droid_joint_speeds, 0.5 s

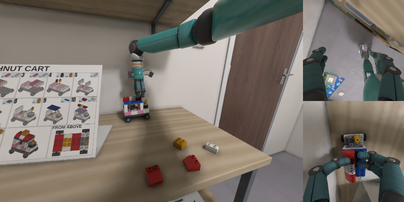R joints 92 68 -75 64 96 -85 -139, 588 -400 113, 0 -1 -100, -91 42 0, 14, tips 0 -15 127, 12 16 131, -12 16 131. L joints 102 96 -70 128 108 -90 147, 365 292 221, 1 0 -100, 0 -100 0, 126, tips 0 75 145, 12 -74 147, -12 -74 147. Torso joints 448. Base. Head -46 15. Camera 170 -67 238, 67 -69 -26, -72 -70 0

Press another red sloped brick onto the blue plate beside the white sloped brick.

[-0.04, -0.01, 0.00, 0.00, 0.00, 0.06, 0.00, 0.86, 0.000, -0.005, 0.003, 0.000, 0.000, 0.000, 0.000, 0.000, 0.000, 0.00, 0.00, 0.00, 0.00, 0.00, 0.00, 0.00, 0.00, 0.000, 0.000, 0.000, 0.000, 0.000, 0.000, 0.000, 0.000, 0.000, 0.000, 0.000, 0.000, 0.000, 0.00, 0.00]
